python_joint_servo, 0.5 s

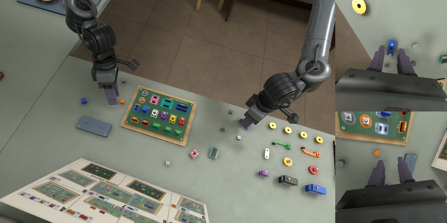R joints -18 37 -33 112 -21 -53 137, 286 -173 70, 30 18 -94, 89 31 34, 33. L joints -33 17 5 108 -49 -67 -67, 201 298 41, 0 0 -100, 87 -49 0, 33. Torso joints 625. Base. Camera 595 62 703, -45 -6 -89, -29 95 8
right.servo_j([-0.315, 0.647, -0.569, 1.949, -0.363, -0.921, 2.394])
right.gripper.move(0.033)
left.servo_j([-0.577, 0.298, 0.087, 1.883, -0.855, -1.176, -1.177])
left.gripper.move(0.033)
torso.move(0.625)
base.move(0.000, 0.000, 0.000)

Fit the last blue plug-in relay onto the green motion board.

right.servo_j([0.041, 0.775, -1.291, 1.885, 0.699, -1.185, 1.710])
left.servo_j([-0.577, 0.297, 0.088, 1.885, -0.857, -1.178, -1.176])
